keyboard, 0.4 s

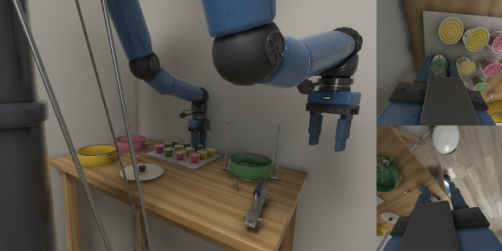R 335 135 524, 0 100 0, 51 0 -86, 50. L 51 278 975, 0 100 0, -70 0 -72, 41. Base. Camera 317, 0 19 98, 100 -2 0

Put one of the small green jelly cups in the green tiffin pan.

L> d6 r33 s5 e2 x2
